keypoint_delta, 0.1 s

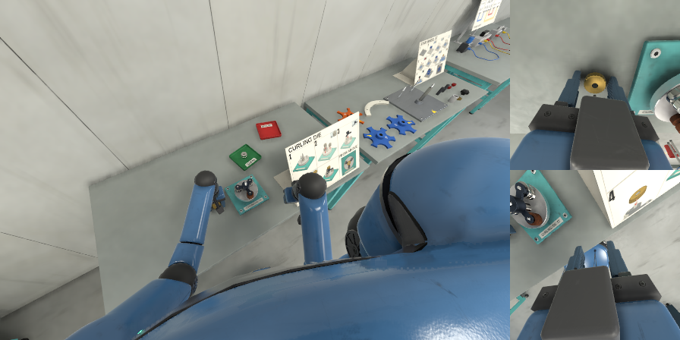R 145 662 319, -4 96 29, 99 0 13, 44. L -177 808 354, 0 100 0, 94 -1 34, 52. Base. Camera 820, 0 83 56, 100 0 0

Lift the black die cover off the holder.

R500500500 L500488500 B500500500
